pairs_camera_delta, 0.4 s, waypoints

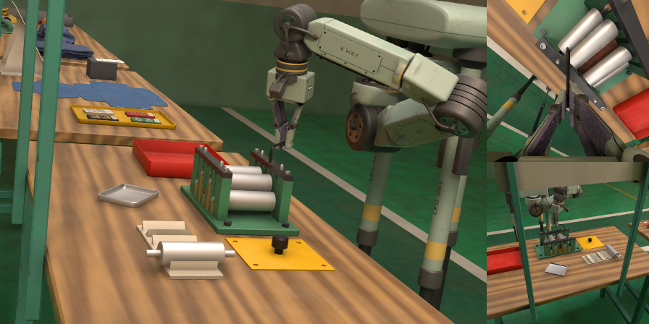R 87 -46 1683, -6 92 38, -90 -22 37, 3. Base. Camera 474, 13 -97 -22

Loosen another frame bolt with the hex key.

position x=+2 y=-2 z=+10 rotation rx=-3.1 ry=+23.3 rz=+5.2 grip=-3
